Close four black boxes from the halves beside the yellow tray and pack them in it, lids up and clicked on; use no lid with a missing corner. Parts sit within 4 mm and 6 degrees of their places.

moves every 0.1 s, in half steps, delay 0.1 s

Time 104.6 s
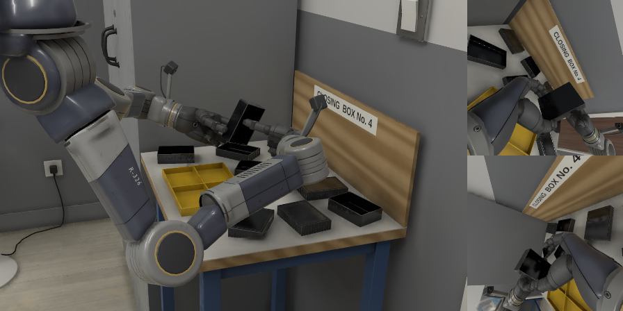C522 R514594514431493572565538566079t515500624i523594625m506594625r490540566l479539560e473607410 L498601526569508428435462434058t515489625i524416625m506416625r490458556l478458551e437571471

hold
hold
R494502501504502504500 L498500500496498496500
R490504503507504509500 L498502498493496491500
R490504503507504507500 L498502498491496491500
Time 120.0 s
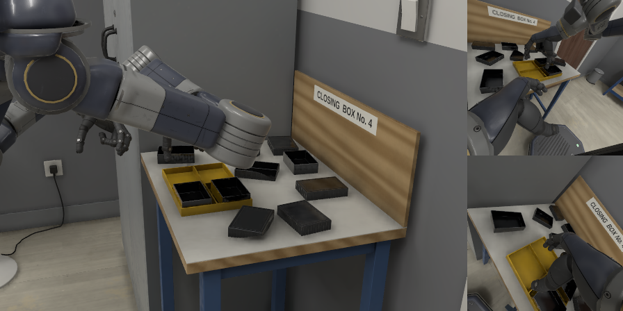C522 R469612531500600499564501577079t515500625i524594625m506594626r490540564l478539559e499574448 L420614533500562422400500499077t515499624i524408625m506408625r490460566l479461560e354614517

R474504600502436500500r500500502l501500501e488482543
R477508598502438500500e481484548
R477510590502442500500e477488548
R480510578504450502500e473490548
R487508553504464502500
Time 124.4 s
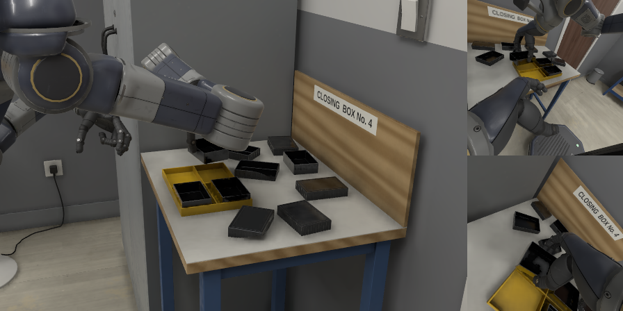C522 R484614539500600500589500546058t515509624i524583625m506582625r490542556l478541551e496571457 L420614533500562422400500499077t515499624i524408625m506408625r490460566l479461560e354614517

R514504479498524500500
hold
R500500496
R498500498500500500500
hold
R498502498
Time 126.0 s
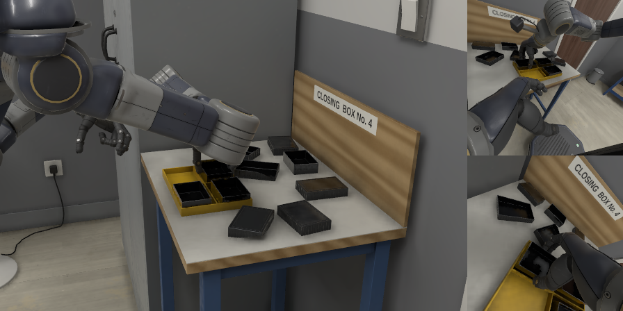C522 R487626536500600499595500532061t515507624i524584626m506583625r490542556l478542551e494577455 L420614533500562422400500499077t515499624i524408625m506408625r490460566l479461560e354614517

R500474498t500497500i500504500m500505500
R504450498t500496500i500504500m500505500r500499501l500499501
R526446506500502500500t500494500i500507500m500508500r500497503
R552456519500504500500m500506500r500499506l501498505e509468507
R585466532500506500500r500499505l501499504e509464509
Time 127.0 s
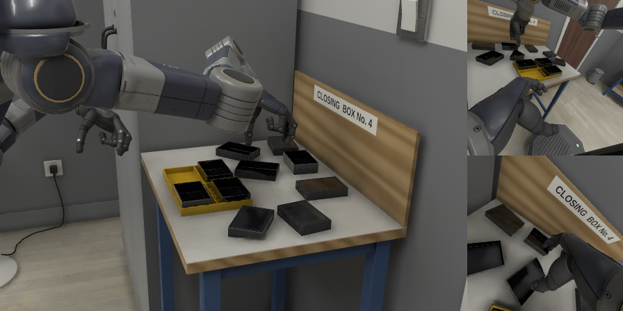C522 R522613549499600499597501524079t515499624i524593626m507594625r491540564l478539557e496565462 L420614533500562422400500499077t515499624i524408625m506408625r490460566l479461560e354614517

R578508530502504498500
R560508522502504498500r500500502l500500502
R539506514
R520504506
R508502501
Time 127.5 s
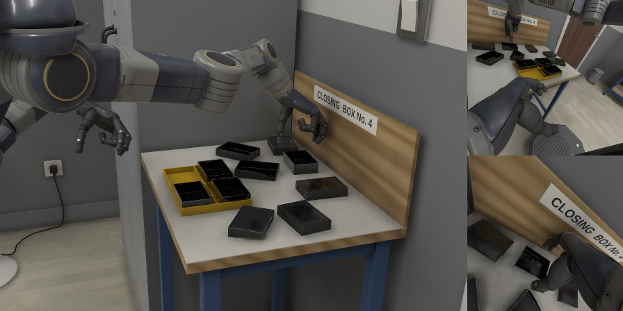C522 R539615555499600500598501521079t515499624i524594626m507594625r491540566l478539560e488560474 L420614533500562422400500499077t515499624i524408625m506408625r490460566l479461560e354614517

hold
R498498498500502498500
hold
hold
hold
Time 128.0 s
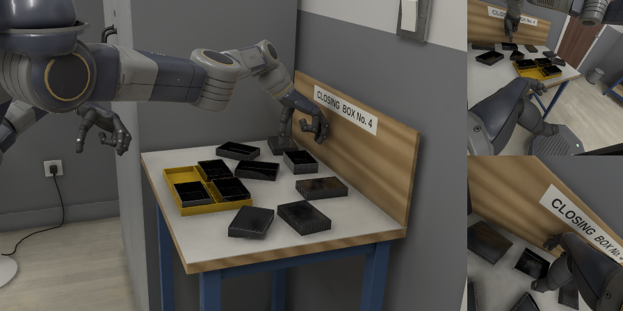C522 R540615556500600500598500520079t515499624i524594626m507594625r491540566l478539560e487559475 L420614533500562422400500499077t515499624i524408625m506408625r490460566l479461560e354614517

hold
R500528496
R500554496
R498554496500498500500
R498538498t500504500i500497500m500496500
R500522496t500512500i500489500m500488500
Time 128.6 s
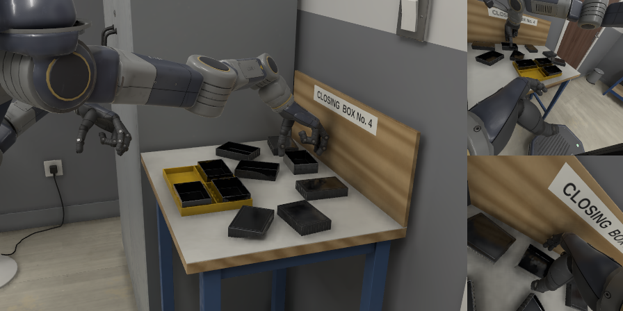C522 R540624556500600500598500521079t515499624i524594626m507594625r491540566l478539560e484563477 L420614533500562422400500499077t515499624i524408625m506408625r490460566l479461560e354614517

R498506496t500512500i500489500m500488500
R498500496t500511500i500489500m500488500
Rt500499500i500501500m500499500
Rt500506500i500499500m500499499r500501498l501500499
Rt500512500i499497500m500497499r500500497l501500497
Rt500515499i499494500m500494499
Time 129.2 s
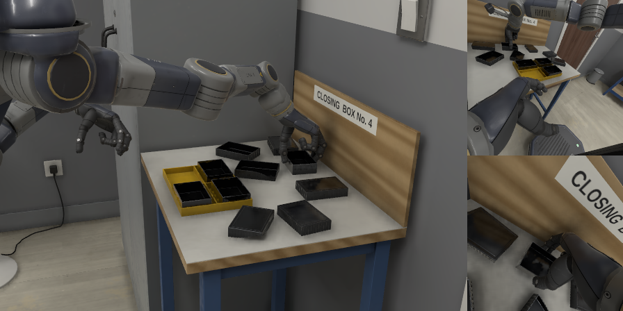C522 R540627556500600500598500521060t515509625i524584626m507583625r491540565l479539559e483564477 L420614533500562422400500499077t515499624i524408625m506408625r490460566l479461560e354614517

Rr500500497l501500497
Rt501514499i500492499m499492499r500500497
Rl500500498
Rr499500497l500500498
R498494498
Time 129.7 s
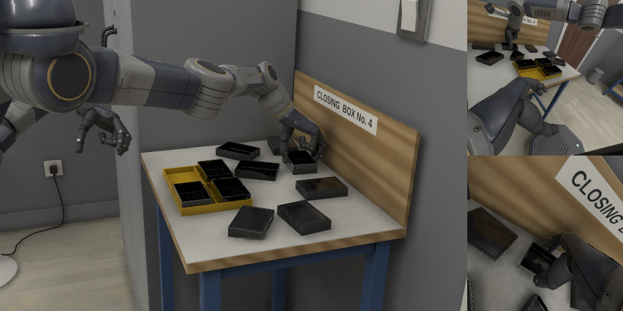C522 R540627556500600500598500521058t515510625i524583625m506583625r491540561l479540555e483564477 L420614533500562422400500499077t515499624i524408625m506408625r490460566l479461560e354614517

R498470498m500492499r500501497l500501498
R496444496
R487442491
R469454485r499501498l500501498e531490469
R444468477500498500500
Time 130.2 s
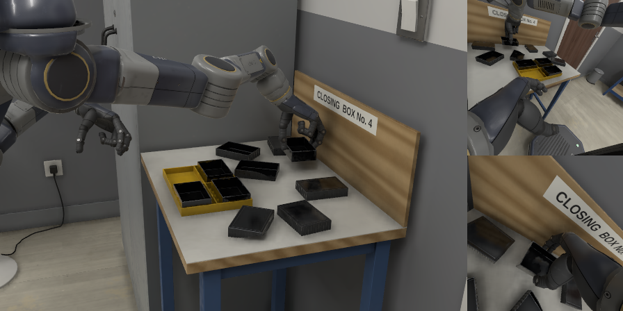C522 R537616555500600500598500521058t515510625i524583625m506583625r490541557l479541552e489561472 L420614533500562422400500499077t515499624i524408625m506408625r490460566l479461560e354614517

R423478469500496500500
R401486460500496502500r500502499
R386490455500496502500e520520458
R374494450500494502500e513520465
R370498449498494502500e504522478
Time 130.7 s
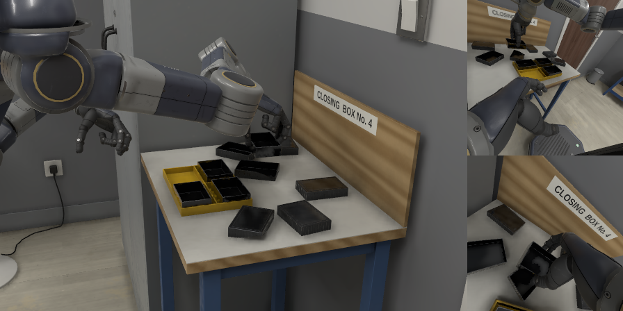C522 R513612546501600501597499524058t515510625i524583625m506583625r490543556l478541551e496566461 L420614533500562422400500499077t515499624i524408625m506408625r490460566l479461560e354614517

R368504449498494502500e497524490
R368508449500494502500e490526501
R374510452500494502500e483528508
R386512457e478526518
R416510470498496502500
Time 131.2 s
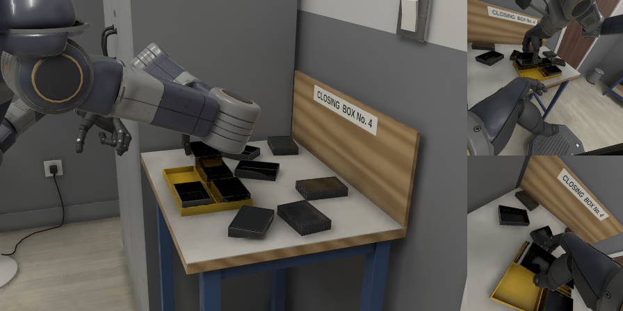C522 R478614532500600501595499530058t515510625i524583625m506583625r490543556l478541551e495572458 L420614533500562422400500499077t515499624i524408625m506408625r490460566l479461560e354614517

R450506481
R477504490
R492502495
hold
hold
hold
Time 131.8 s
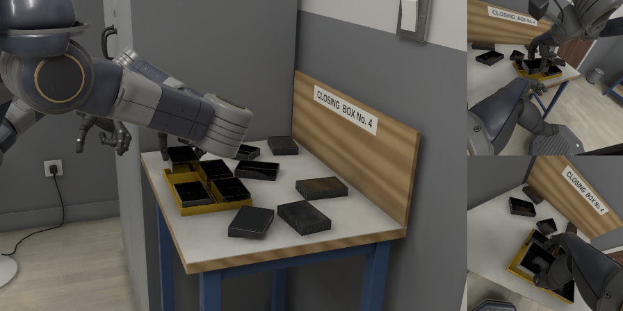C522 R468615529500600500595500531058t515510625i524583625m506583625r490543556l478541551e492576461 L420614533500562422400500499077t515499624i524408625m506408625r490460566l479461560e354614517

hold
R498498500
hold
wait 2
R500522500496500498500
R502542504494500497500
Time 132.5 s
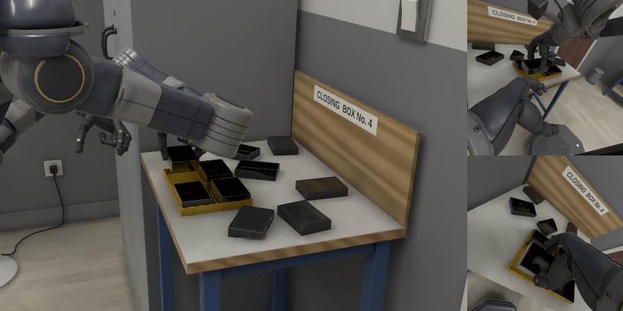C522 R468615529499600500595501531058t515510625i524583625m506583625r490543556l478541551e492576461 L420614533500562422400500499077t515499624i524408625m506408625r490460566l479461560e354614517

R500542502
R496532500
R496522500e496502502
R494514499t500511499i499495500m500494499
R496508500t500504500i500498500m500498500
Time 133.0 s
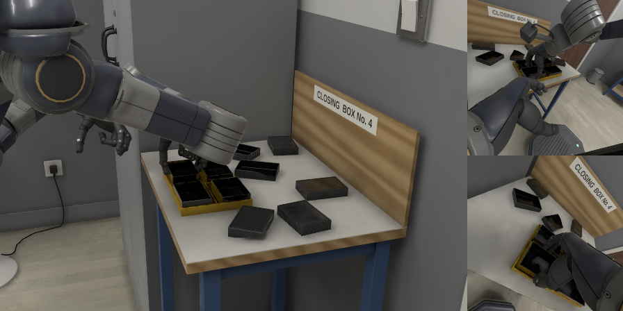C522 R468625530501600497595500531058t515510625i524583625m506583625r490543556l478541551e490579461 L420614533500562422400500499077t515499624i524408625m506408625r490460566l479461560e354614517

Rt500499500i500501500m500501500
Rt500498500i500502500m500502500
R500494496t500497500i500504500m500503500
R500472496t500497500i500504500m500504500
R503450494t500496500i500505500m500505500r500499501l500499501
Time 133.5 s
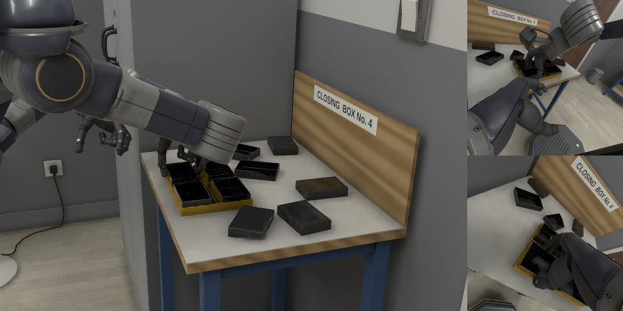C522 R468625530501600497595500531064t515506625i524586625m506586625r490543556l478541551e490578461 L420614533500562422400500499077t515499624i524408625m506408625r490460566l479461560e354614517

R520448482t500491500i500509500m500510500r500499502l501498503
R546458464500498500500i500508500r500498506l501498505
R576470445500496500500r500499504e550484422
R597478429502494500500r500498504e552484394
R604486424502494500500r500498503l500500502e542490379
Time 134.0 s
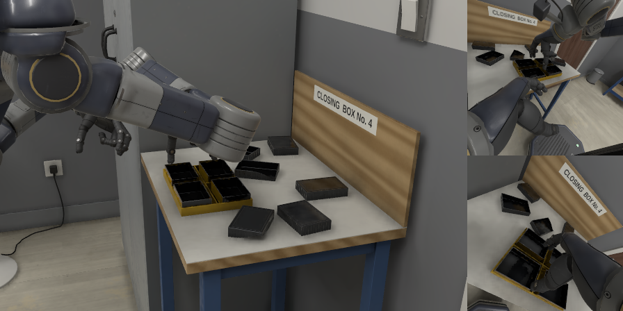C522 R481614521501600498594500533084t515497625i524596625m506596625r490541561l479539556e500574446 L420614533500562422400500499077t515499624i524408625m506408625r490460566l479461560e354614517

R604492424r500499503e528494374
R604496424500496500500l500500502e516492375
R604498424502494500500r500501502l500500502e502494376
R606502424502494500500e491492383
R604506426502496498500e482492394
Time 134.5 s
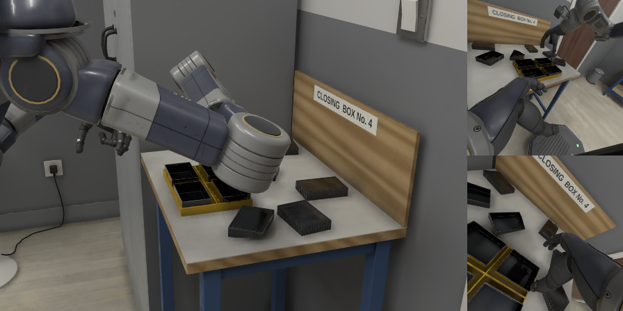C522 R507612503500600499593500538084t515497625i524596625m506596625r490540565l478539558e503572418 L420614533500562422400500499077t515499624i524408625m506408625r490460566l479461560e354614517

R599510427502496498500e476496411
R589510434500496500500e477496427
R563508454e484496454
R537504473500498498500e490496475
R515500487
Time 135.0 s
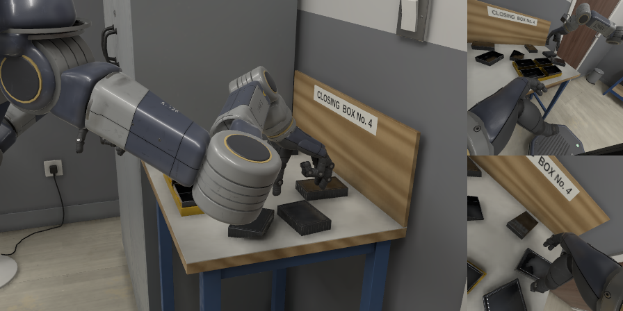C522 R532615485500600500591500541084t515497625i524596625m506596625r490540566l478539559e498571395 L420614533500562422400500499077t515499624i524408625m506408625r490460566l479461560e354614517

hold
R498498500
hold
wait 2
R496500502
hold
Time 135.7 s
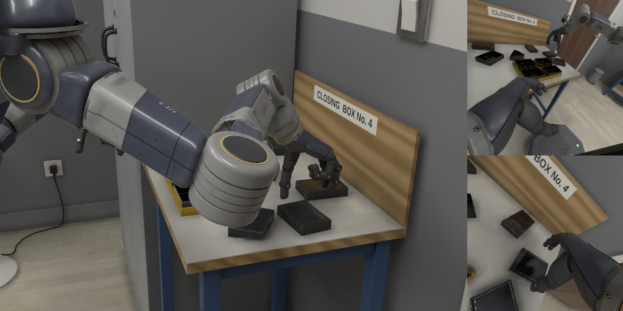C522 R534615483501600500591499542084t515497625i524596625m506596625r490540566l478539559e497571394 L420614533500562422400500499077t515499624i524408625m506408625r490460566l479461560e354613517

hold
hold
R496534502502500502500i500499500m500499500
R494568503t500505501i500497501m500497500
R496564502t500502500i500497500e488530503
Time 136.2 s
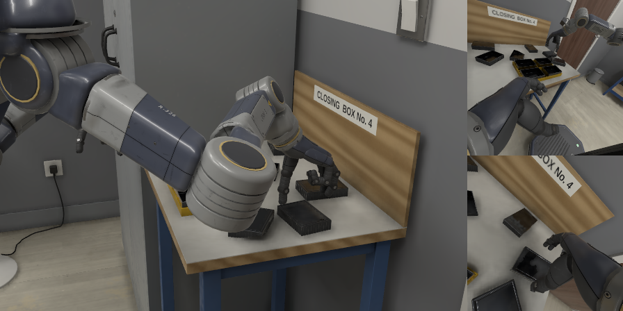C522 R533621484500600500591500542083t515497625i524596625m506596625r490540566l478539559e497572394 L420614533500562422400500499077t515499624i524408625m506408625r490460566l479461560e354613517

R498540500t500502500i500499500m500499500e494514501
R498518498t500505500i500497500m500497500r500500499l501500499
R498506498t500504500i500495500m500493500r500500501l501500501
Rt500509500i500489500m500488500r500500501l500500501
Rt500509500i500490500m500488500
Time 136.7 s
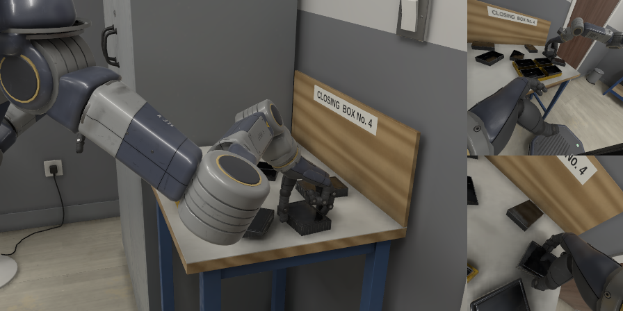C522 R533629484500600501591500542070t515504625i524589626m506589625r490540566l479539559e495577394 L420614533500562422400500499077t515499624i524408625m506408625r490460566l479461560e354614517

Rt500504500i500490500m500499500
Rt500503500i500501500m500499500r500500499l500500499
Rt500510500i499500500m500497499r500500497l501500497
R498494500t501515500i499498500m500494499
R498466500t501513500i499496500r500500497l501501497
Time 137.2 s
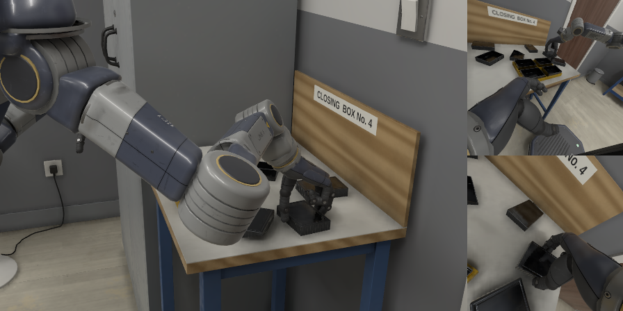C522 R533629484500600500591500542064t515506625i524585626m506585625r490540564l479539558e495577394 L420614533500562422400500499077t515499624i524408625m506408625r490460566l479461560e354614517

R494438503t501513499i500493499m500491498r500500497
R472434517500502502500r500500497l500500498e523470516
R446444535499506506500t500513499r500500497l500500498e527478537
R414460558501510508500m500493499r500500497l500500498e528492565
R392476576503510510500e526502589
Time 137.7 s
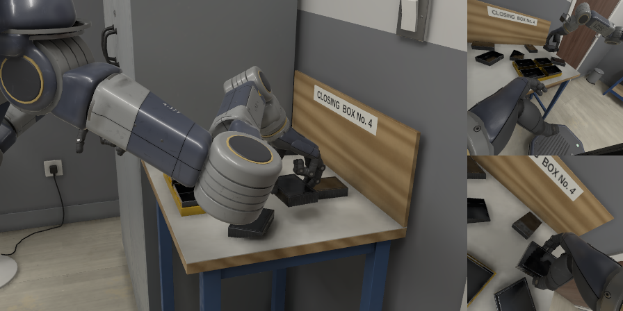C522 R525614490497600501592502539062t515507625i524584625m507584625r490540560l479540554e499572398 L420614533500562422400500499077t515499624i524408625m506408625r490460566l479461560e354614517

R388494578503510510500r500501498l500501498e517514600
R397508569501510510500e509516597
R425510547501508508500e501512572
R457506528501504506500r499501499l500501499
R481504512
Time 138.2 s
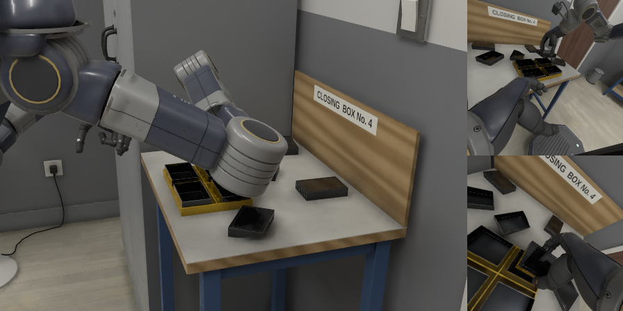C522 R499614508488599503595510531062t515507625i524584625m507584625r490541557l478541552e503575424 L420614533500562422400500499077t515499624i524408625m506408625r490460566l479461560e354614517

hold
R498498498r500501499
hold
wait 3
R500500498
R500500496
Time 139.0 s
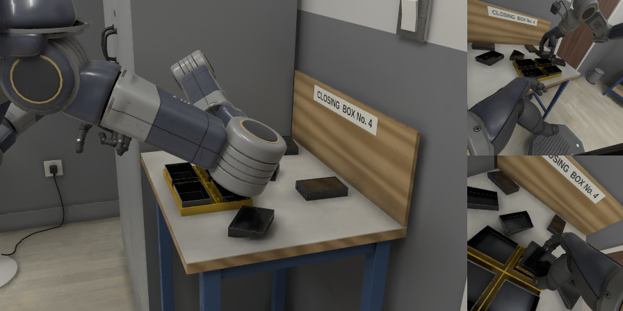C522 R498614508488599504594510531062t515507625i524584625m507584625r490542556l478542551e502575424 L420614533500562422400500499077t515499624i524408625m506408625r490460566l479461560e354614517

hold
hold
hold
R500514498500502498500
R500528498502502498500
R500526498
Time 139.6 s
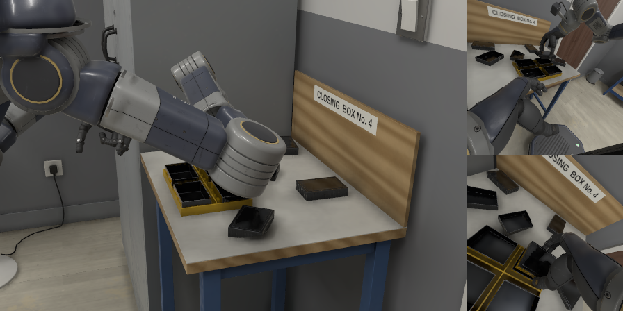C522 R498616508488599504595510530062t515507625i524584625m507584625r490542556l478542551e502576424 L420614533500562422400500499077t515499624i524408625m506408625r490460566l479461560e354614517

R498516498
R496506500
R492502503
R487500505500500498500
R485500505
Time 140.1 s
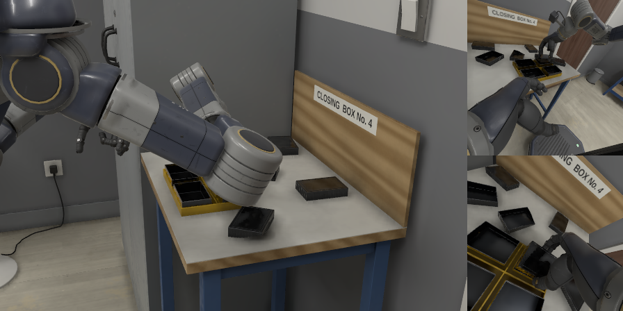C522 R498620508489599505595509530062t515506624i524584625m507584625r490542556l478542551e501578423 L420614533500562422400500499077t515499624i524408625m506408625r490460566l479461560e354614517

R488502503497500492500
R492506501495500485500e504490522
R492510501495500485500
R494512499497500488500
hold
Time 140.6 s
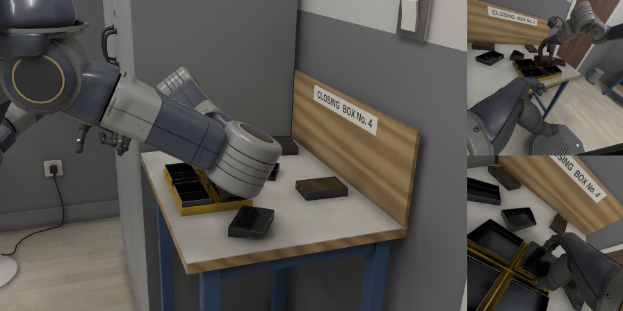C522 R496622510497600502595502530063t515506624i524584625m507584625r490542556l478542551e501578428 L420614533500562422400500499077t515499624i524408625m506408625r490460566l479461560e354614517

hold
hold
R500500498t500511500i500496500m499494499r500501500
R500502498t500504500i500499500m500498500
Rt500499500i500501500m500501500r500499500
R498498498t500498500i500502500m500502500r500499500
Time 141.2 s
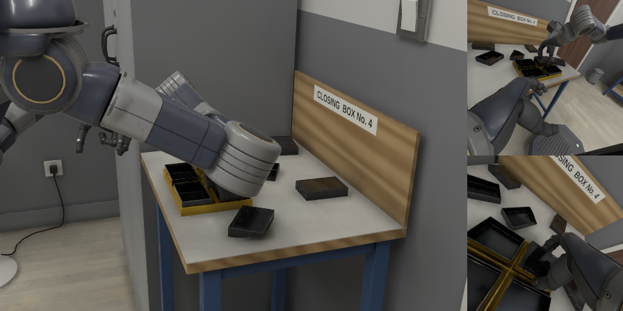C522 R496623509500600501595499530064t515506624i524585625m506584625r490543556l478542551e501578429 L420614533500562422400500499077t515499624i524408625m506408625r490460566l479461560e354614517

R498488500t500497500i500503500m500503500
R498476500t500496500i500504500m500504500
R498468498t500497500i500505500m500505500r500500503l500499501
R502466498500498500500i500505500m500505500r500499504l501498505
R516472502500486498500t500496500i500506500m500507500r500499507l500499504
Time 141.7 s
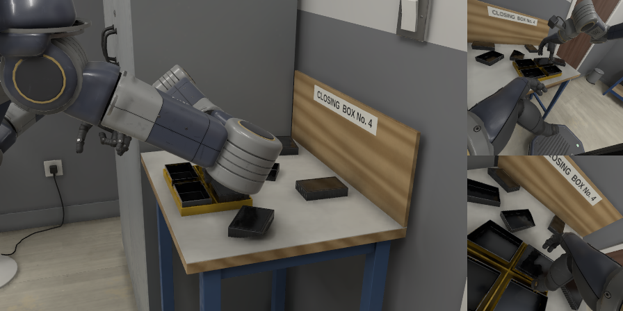C522 R495619509500600501595499530074t515501624i524590625m507590625r490542557l478541551e502577429 L420614533500562422400500499077t515499624i524408625m506408625r490460566l479461560e354614517

R536480505500470498500m500505500l500499502e514472463
R558484508498450500500r500500504l500500502e516464441
R573486509498436502500e511466431
R579488512500434502500r500500502e506470438
R577490511502436500500l500500502e502474454
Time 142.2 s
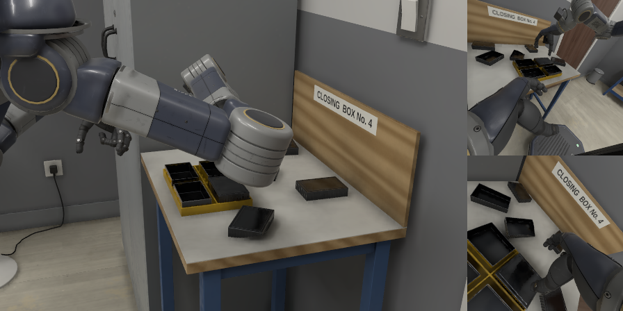C522 R507613512500600500579500562084t515497624i524596625m507596625r490541565l478540557e505569418 L420614533500562422400500499077t515499624i524408625m506408625r490460566l479461560e354614517

R569494511502440498500e502478474
R563496510502446498500
R557500510502450500500l501500501
R556502507502452500500
R554504507500454498500
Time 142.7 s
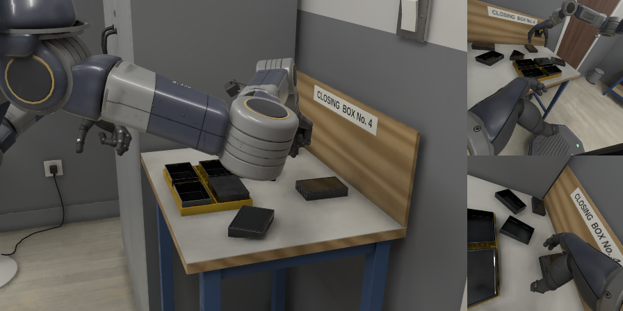C522 R527612515499600500535500594084t515497624i524596625m507596625r490540566l478540559e506564413 L420614533500562422400500499077t515499624i524408625m506408625r490460566l479461560e354614517

R554506507500454498500l500499501
R553506509500452498500
R551506509500454498500
R546506506500460498500
R536506503500468498500
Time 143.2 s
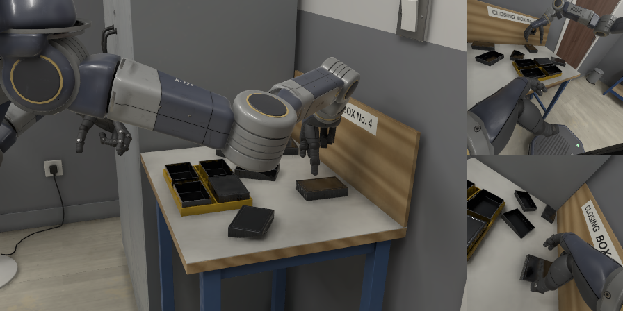C522 R542614517500600500492500600084t515497624i524596625m507596625r490540566l479539560e506565427 L420614533500562422400500499077t515499624i524408625m506408625r490460566l479461560e354614517

R524504502500478498500
R512502499500488498500
R504500498500494500500
hold
hold
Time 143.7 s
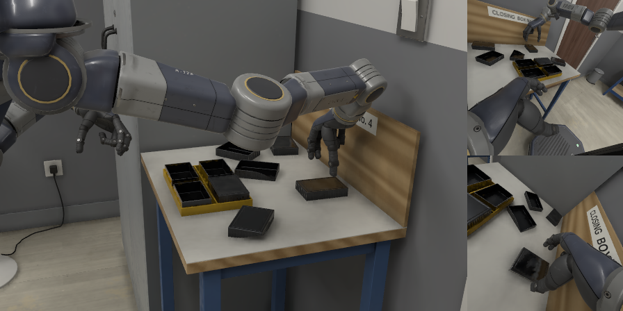C522 R548615518500600500473500596084t515497624i524596625m507596625r490540566l479539560e505562439 L420614533500562422400500499077t515499624i524408625m506408625r490460566l479461560e354614517

hold
R498536496t500502500i500498500m500499500
R498568496498500498500t500507501i499495501m500496500r500500499l500500499
R498564498t500502500i500498500m500498500r499500500
R498540500t500506500i500496500m500496500r500500499l500501499
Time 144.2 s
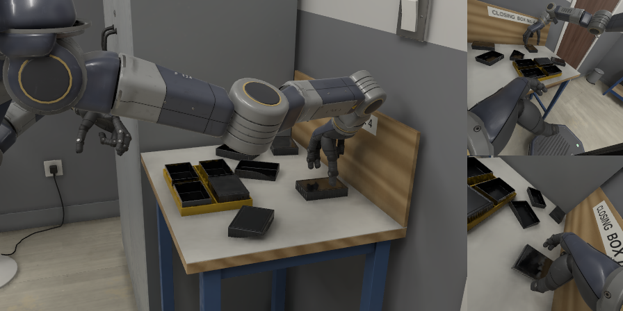C522 R548623518500600500473500596080t515499625i524594625m507595625r490540566l479539560e504566440 L420614533500562422400500499077t515499624i524408625m506408625r490460566l479461560e354614517

R498518498i500494499m500493500r500500501l501500500
R498504498t500510500i500488500m500488500
R498500498t500510500i500488500m500488500l500500501
Rt500499500i500499500m500501500
Rt500506500i500499500m500501500r500500499l500500499
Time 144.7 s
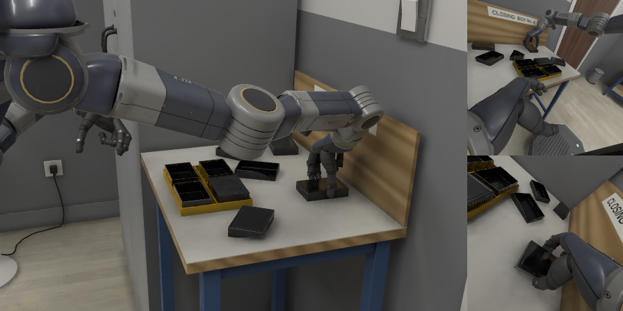C522 R548629518501600499473501596064t515505625i524584625m507584625r490540566l479539559e503568442 L420614533500562422400500499077t515499624i524408625m506408625r490460566l479461560e354614517

R498498498t501513500i499497500m500498499r500500497l501500497
Rt501516499i499494500m500494499
R498492498t501513499i499493500r500500497l501500497
R498466498t501514499i500490500m500492499r500500497e507482491
R496438500500502500500r500500497l500500498e512472481
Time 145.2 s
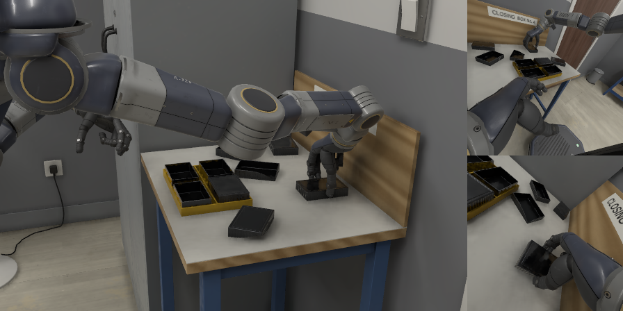C522 R548628518501600499473501596062t515508624i523585625m507586625r490540563l479539557e503568442 L420614533500562422400500499077t515499624i524408625m506408625r490460566l479461560e354614517

R488436501500508500500r500500497l500500498e513478471
R478450504500514500500e510490463
R463466511498526498500i499492499r500501497l500501498e507498450
R448478515498538498500e505500446
R440486516498544498500e504494454
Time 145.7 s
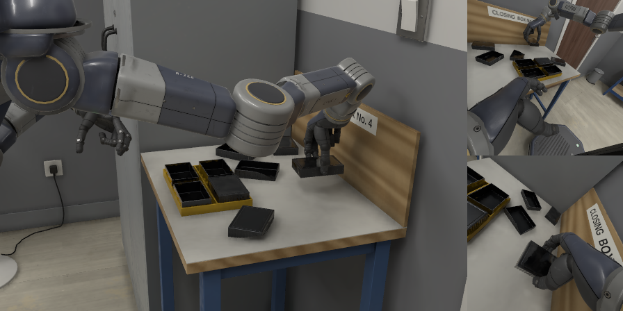C522 R544615520502600498485502599061t515508624i524584625m507584625r490540559l479540553e506563432 L420614533500562422400500499077t515499624i524408625m506408625r490460566l479461560e354614517

R436490518498546500500r499501498l500501498e505484470
R436490520498544500500
R436492520498544500500
R436496520498546500500r500502499l500501500
R434496520496548502500
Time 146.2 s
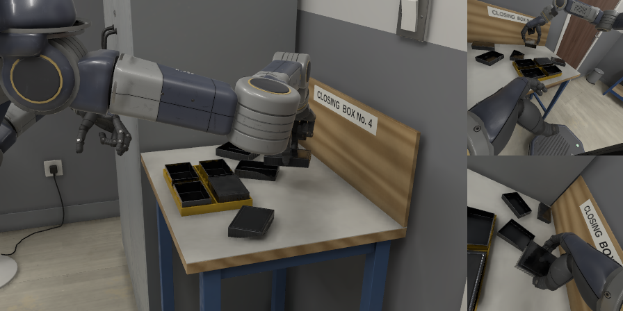C522 R527612525502600495526504596061t515508624i524584625m507584625r490542556l478541551e508559425 L420614533500562422400500499077t515499624i524408625m506408625r490460566l479461560e354614517

R430496519496552502500
R425498523496556500500e496484564
R417504526496562502500e488490587
R411506528496568502500e478496600
R413508528496566502500e468502605
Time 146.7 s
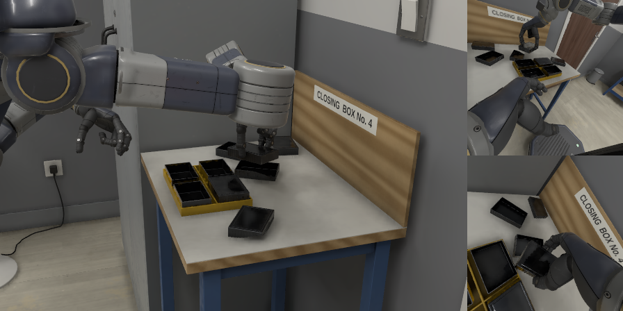C522 R507612531498600491570507571061t515508624i524584625m507584625r490543556l478542551e507555439 L420614533500562422400500499077t515499624i524408625m506408625r490460566l479461560e354614517

R421508525496560502500
R442508517496544502500
R465504507498528502500
R484502500
R496500498500504502500
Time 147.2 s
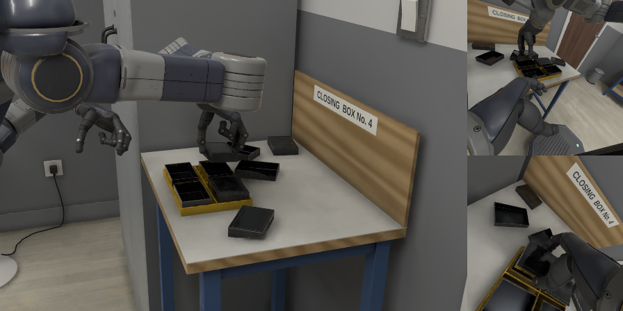C522 R489614537493599490595510530061t515508624i524584625m507584625r490543556l478542551e498557461 L420614534500562422400500499077t515499624i524408625m506408625r490460566l479461560e354614517

hold
hold
hold
R500514500502498498500
R502528500502498496500
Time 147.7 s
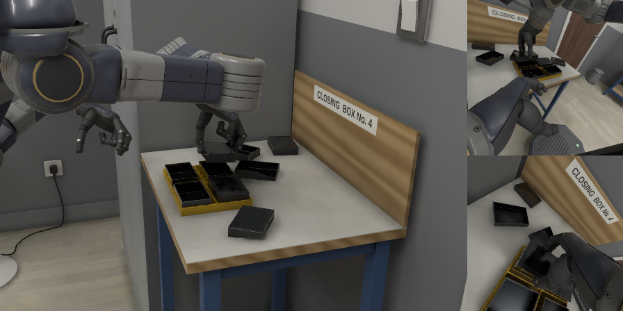C522 R488615537492599490595511528061t515508624i524584625m507584625r490543556l478542551e498557462 L420614533500562422400500499077t515499624i524408625m506408625r490460566l479461560e354614517

R502524498
R498516496
R497508494
R495500491
R495498489502500500500
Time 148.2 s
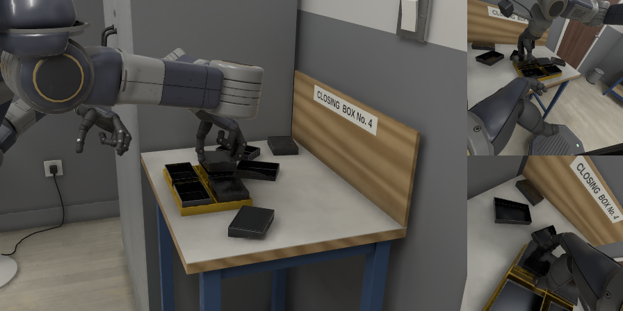C522 R489620537493599491595509529062t515507624i524584625m507584625r490543556l478542551e497560461 L420614533500562422400500499077t515499624i524408625m506408625r490460566l479461560e354614517

R495500489502500498500e505494494
R493504489507500495500
R495506491513500491500
R497510494513502491500
R496512496509502493500
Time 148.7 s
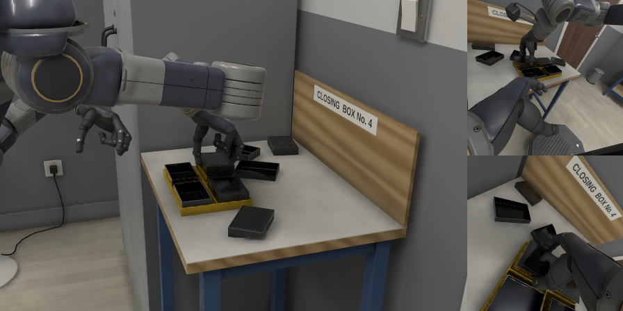C522 R488621535497600496595504530063t515507624i524584625m507585625r490543556l478542551e499560459 L420614533500562422400500499077t515499624i524408625m506408625r490460566l479461560e354614517

R496510496505500494500
hold
R500500498
hold
hold
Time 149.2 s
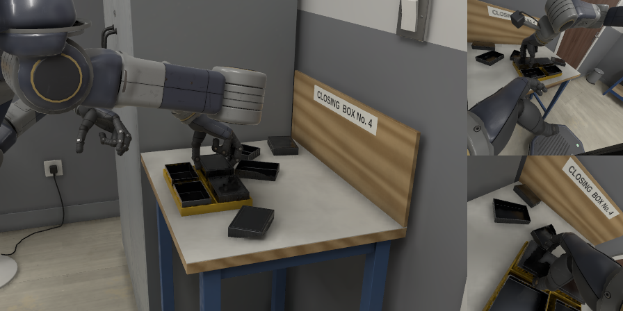C522 R487623535501600501596499529063t515506624i524584625m507585625r490543556l478542551e499562458 L420614533500562422400500499077t515499624i524408625m506408625r490460566l479461560e354614517

hold
R500500498t500508500i500496500m500497500
Rt500501500i500499500m500499500
Rt500499500i500502500m500501500
R498498498t500498500i500503500m500503500
R498488498t500497500i500504500m500504500
R498476498t500496500i500506500m500505500r500499502l500499501
